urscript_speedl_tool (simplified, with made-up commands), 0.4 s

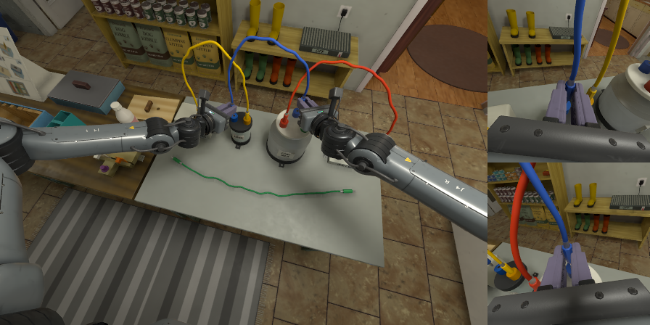R 194 482 439, -18 36 91, 98 -1 20, 14. L -46 535 463, 54 37 75, 81 0 -59, 14. Base. Camera 735, 0 91 42, 100 0 0

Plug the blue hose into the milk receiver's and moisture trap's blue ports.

right: speedl(in_tool([-0.025, -0.001, 0.019, 0.00, 0.00, 0.00]), a=5)
right: rq_move(255)
left: speedl(in_tool([-0.022, -0.001, 0.022, 0.00, 0.00, 0.00]), a=5)
left: rq_move(255)
set_base([0.000, 0.000, 0.000])
